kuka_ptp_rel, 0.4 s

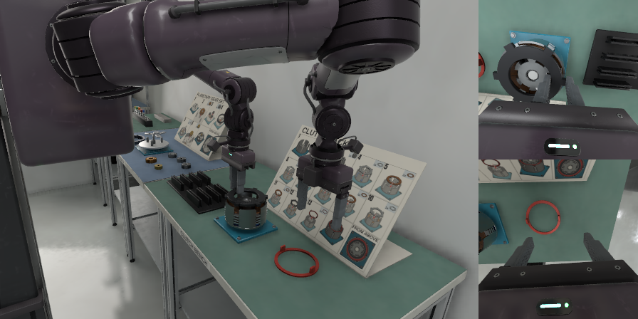R joints 103 50 -116 103 -73 5 -41, 476 -253 162, 0 0 -100, 4 -100 0, 88. L joints 92 19 -111 94 -69 0 -16, 459 50 107, 0 -1 -100, -1 100 -1, 26. Torso joints 869. Base. Camera -11 -661 495, 52 78 -33, 84 -54 3

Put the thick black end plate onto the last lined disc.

L: PTP_REL {A1 -0.94, A2 -0.35, A3 -0.53, A4 -0.89, A5 0.80, A6 -0.61, A7 -0.51}
L: GRIP(0.7)
